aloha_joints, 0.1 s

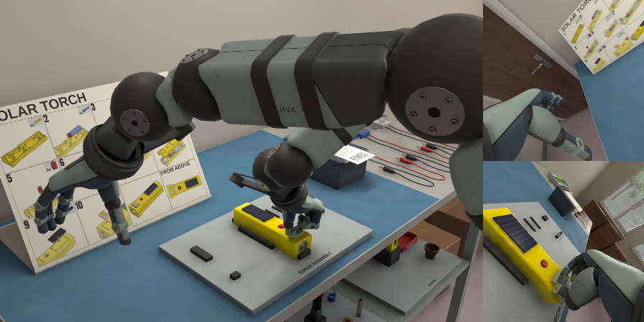R joints 125 -11 27 86 70 -48 90, 465 -180 50, 1 -1 -100, -39 -92 0, 0, tips 15 36 87, 16 45 87, 6 37 56, -8 34 50. L joints 146 10 16 79 22 -29 -14, 631 204 242, 0 0 -100, -100 0 0, 81, tips 13 10 103, 18 -89 104, 3 -89 105, -11 -90 102. Torso joints 657. Base. Camera 258 658 602, 33 -84 -43, -93 -38 3
[2.551, 0.169, 0.288, 1.384, 0.376, -0.505, -0.251, 1.00, 0.013, 0.010, 0.103, 0.018, -0.089, 0.104, 0.003, -0.089, 0.105, -0.011, -0.090, 0.102, 2.173, -0.190, 0.478, 1.510, 1.222, -0.846, 1.579, 0.00, 0.015, 0.036, 0.087, 0.016, 0.045, 0.087, 0.006, 0.037, 0.056, -0.008, 0.034, 0.050, 0.657, 0.000, 0.000, 0.000]

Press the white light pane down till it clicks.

[2.555, 0.169, 0.288, 1.385, 0.377, -0.507, -0.252, 1.00, 0.013, 0.010, 0.103, 0.018, -0.089, 0.104, 0.003, -0.089, 0.105, -0.011, -0.090, 0.102, 2.188, -0.191, 0.474, 1.510, 1.220, -0.862, 1.555, 0.00, 0.016, 0.045, 0.083, 0.018, 0.037, 0.084, 0.006, 0.037, 0.055, -0.008, 0.034, 0.050, 0.657, 0.000, 0.000, 0.000]
